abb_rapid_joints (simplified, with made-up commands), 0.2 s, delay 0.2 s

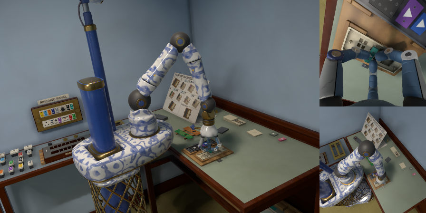R joints 20 37 -18 132 36 17 -63, 314 -194 36, -4 1 -100, 99 -11 -4, 13, tips 0 -16 133, 11 8 131, -11 8 132. Torso joints 584. Base. Camera -507 -1152 760, 48 81 -34, 83 -54 -13
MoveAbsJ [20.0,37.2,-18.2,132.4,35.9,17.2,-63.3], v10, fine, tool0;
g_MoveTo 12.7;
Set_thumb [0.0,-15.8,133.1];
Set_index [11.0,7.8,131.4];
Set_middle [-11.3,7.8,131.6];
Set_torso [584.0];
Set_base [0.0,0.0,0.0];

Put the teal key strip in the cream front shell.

MoveAbsJ [19.6,38.1,-18.6,131.7,35.6,17.6,-62.8], v20, fine, tool0;
g_MoveTo 0.0;
Set_thumb [0.0,-12.3,131.0];
Set_index [10.6,5.5,130.8];
Set_middle [-10.8,5.5,130.8];
Set_base [0.1,-0.1,0.0];
